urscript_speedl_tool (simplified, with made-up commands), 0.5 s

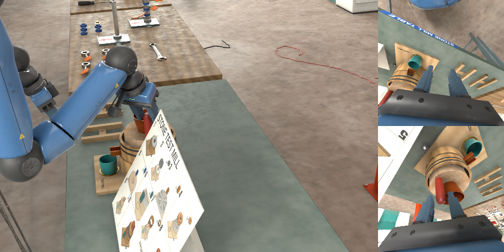R -135 600 1187, 18 88 45, -93 -1 38, 36. L -405 651 1267, 33 93 16, -45 0 89, 40. Base. Camera 805, -2 47 88, 100 4 0

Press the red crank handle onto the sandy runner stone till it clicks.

right: speedl(in_tool([0.001, 0.001, -0.017, 0.00, 0.00, 0.00]), a=5)
right: rq_move(158)
left: speedl(in_tool([0.000, 0.000, 0.000, 0.00, 0.00, 0.00]), a=5)
left: rq_move(147)
set_base([0.000, 0.000, 0.000])
